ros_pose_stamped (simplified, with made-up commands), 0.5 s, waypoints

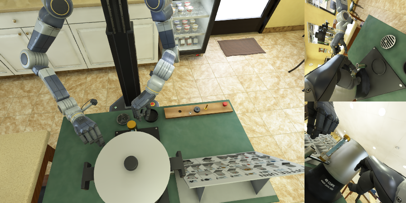R 570 -81 186, 68 41 -61, 40 49 77, 27, tips 15 18 124, 15 76 125, 6 43 74, -10 40 66, -22 39 60. L 467 96 183, 47 7 -88, -14 99 0, 6, tips 15 -31 124, 16 -61 125, 7 -44 73, -10 -40 65, -21 -39 59. Base. Camera 830 113 807, -59 4 -81, 10 100 -2
right_pose: {position: {x: 0.5695, y: -0.0811, z: 0.1861}, orientation: {x: 0.352, y: 0.825, z: 0.358, w: 0.259}}
right_gripper: {position: 0.0267}
right_thumb: {thumb_x: 0.0151, thumb_y: 0.0179, thumb_z: 0.1242}
right_index: {index_x: 0.0148, index_y: 0.0756, index_z: 0.1253}
right_middle: {middle_x: 0.0065, middle_y: 0.0434, middle_z: 0.0739}
right_ring: {ring_x: -0.0099, ring_y: 0.0399, ring_z: 0.0659}
right_little: {little_x: -0.0216, little_y: 0.0389, little_z: 0.0597}
left_pose: {position: {x: 0.4666, y: 0.0959, z: 0.1830}, orientation: {x: -0.070, y: 0.968, z: 0.019, w: 0.242}}
left_gripper: {position: 0.0059}
left_thumb: {thumb_x: 0.0151, thumb_y: -0.0312, thumb_z: 0.1241}
left_index: {index_x: 0.0155, index_y: -0.0607, index_z: 0.1248}
left_middle: {middle_x: 0.0067, middle_y: -0.0435, middle_z: 0.0733}
left_ring: {ring_x: -0.0102, ring_y: -0.0404, ring_z: 0.0655}
left_little: {little_x: -0.0213, little_y: -0.0395, little_z: 0.0586}
base: {forward: 0.0000, left: 0.0000, turn_left: 0.000}

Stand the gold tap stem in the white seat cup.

right_pose: {position: {x: 0.5695, y: -0.0811, z: 0.1862}, orientation: {x: 0.352, y: 0.825, z: 0.358, w: 0.259}}
right_gripper: {position: 0.0265}
right_thumb: {thumb_x: 0.0149, thumb_y: 0.0174, thumb_z: 0.1242}
right_index: {index_x: 0.0146, index_y: 0.0760, index_z: 0.1252}
right_middle: {middle_x: 0.0065, middle_y: 0.0434, middle_z: 0.0732}
right_ring: {ring_x: -0.0100, ring_y: 0.0399, ring_z: 0.0657}
right_little: {little_x: -0.0217, little_y: 0.0397, little_z: 0.0589}
left_pose: {position: {x: 0.4041, y: 0.2784, z: 0.1695}, orientation: {x: -0.160, y: 0.950, z: 0.047, w: 0.265}}
left_gripper: {position: 0.0080}
left_thumb: {thumb_x: 0.0150, thumb_y: -0.0306, thumb_z: 0.1243}
left_index: {index_x: 0.0152, index_y: -0.0641, index_z: 0.1256}
left_middle: {middle_x: 0.0057, middle_y: -0.0435, middle_z: 0.0747}
left_ring: {ring_x: -0.0102, ring_y: -0.0404, ring_z: 0.0669}
left_little: {little_x: -0.0213, little_y: -0.0394, little_z: 0.0601}
base: {forward: -0.0001, left: 0.0000, turn_left: 0.000}
